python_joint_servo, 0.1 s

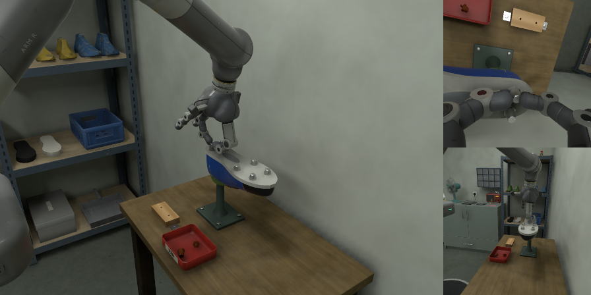R joints 6 36 14 90 -10 66 -113, 651 113 232, -3 26 -97, -10 96 26, 8, tips 0 -18 158, 30 114 166, 0 13 159, -30 109 170. Torso joints 747. Camera 128 -648 644, 54 73 -41, 81 -59 0
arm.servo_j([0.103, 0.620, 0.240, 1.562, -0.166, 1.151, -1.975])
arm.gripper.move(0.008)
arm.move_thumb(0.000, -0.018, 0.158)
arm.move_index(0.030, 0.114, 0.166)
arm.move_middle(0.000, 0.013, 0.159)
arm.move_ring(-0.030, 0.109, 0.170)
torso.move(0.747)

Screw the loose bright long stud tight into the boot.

arm.servo_j([0.038, 0.549, 0.154, 1.673, -0.041, 0.975, -1.572])
arm.gripper.move(0.000)
arm.move_thumb(0.000, 0.000, 0.146)
arm.move_index(0.030, 0.106, 0.171)
arm.move_middle(0.000, -0.013, 0.142)
